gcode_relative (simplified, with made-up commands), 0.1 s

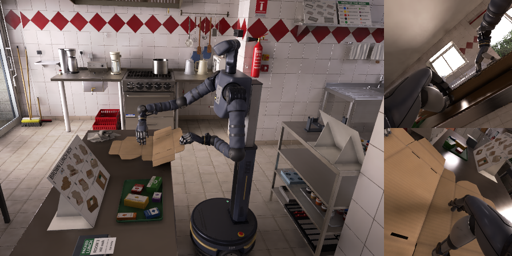R 602 -122 910, -15 1 -99, 20 98 -2, 96, tips 15 -12 123, 21 106 124, 6 98 127, -13 107 122, -28 104 102. L 357 35 953, 84 -2 -54, -54 1 -84, 0, tips 15 -41 123, 20 -53 124, 5 -54 124, -12 -53 121, -27 -53 109. Base. Camera 538 1677 1740, -14 -91 -38, -99 13 3

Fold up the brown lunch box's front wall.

T1 G91 G1 X-7.9 Y-0.8 Z4.2 A-0.2 B-0.9 C0.2 S96.0
T1 M100 (middle) -1.0 4.2 -1.0
T2 G91 G1 X-2.8 Y0.0 Z-9.3 A-0.1 B-0.9 C-0.1 S0.0
